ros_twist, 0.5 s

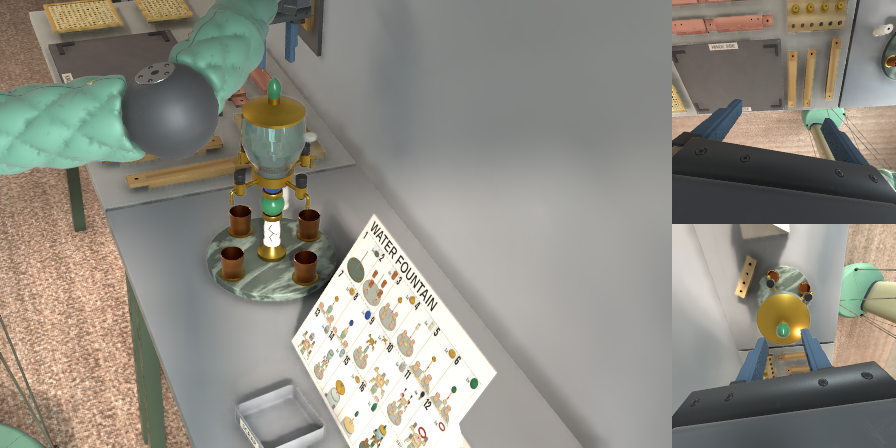R 733 67 462, 0 0 -100, -92 -40 0, 46. L 519 636 477, 0 0 -100, 0 -100 0, 110. Base. Camera 631 -1426 1185, 12 80 -58, 99 -11 5

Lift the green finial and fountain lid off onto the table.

right_twist: {linear: {x: -0.003, y: 0.017, z: -0.026}, angular: {x: 0.01, y: -0.01, z: -0.64}}
right_gripper: {position: 0.046}
left_twist: {linear: {x: 0.000, y: 0.000, z: 0.000}, angular: {x: 0.00, y: 0.00, z: 0.00}}
left_gripper: {position: 0.110}
cmd_vel: {linear: {x: 0.000, y: 0.000}, angular: {z: 0.000}}
